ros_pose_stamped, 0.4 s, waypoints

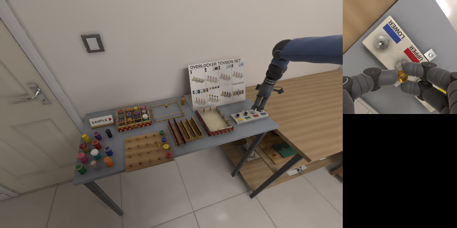R 856 -483 67, 0 1 -100, -92 39 1, 4, tips 0 -14 158, 15 13 160, -15 12 160. Base. Head 4 43. Camera 140 -1 655, 72 6 -69, 7 -100 -1
pose: {position: {x: 0.8563, y: -0.4825, z: 0.0668}, orientation: {x: -0.550, y: 0.835, z: 0.005, w: 0.003}}
gripper: {position: 0.0040}
thumb: {thumb_x: 0.0000, thumb_y: -0.0144, thumb_z: 0.1582}
index: {index_x: 0.0152, index_y: 0.0126, index_z: 0.1599}
middle: {middle_x: -0.0152, middle_y: 0.0117, middle_z: 0.1596}
base: {forward: 0.0000, left: 0.0000, turn_left: 0.000}
head: {pan: 0.073, tilt: 0.755}

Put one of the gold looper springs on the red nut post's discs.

pose: {position: {x: 0.8540, y: -0.4806, z: 0.0624}, orientation: {x: -0.551, y: 0.835, z: 0.005, w: 0.003}}
gripper: {position: 0.0003}
thumb: {thumb_x: 0.0000, thumb_y: -0.0132, thumb_z: 0.1576}
index: {index_x: 0.0152, index_y: 0.0096, index_z: 0.1579}
middle: {middle_x: -0.0152, middle_y: 0.0102, middle_z: 0.1588}
head: {pan: 0.072, tilt: 0.754}
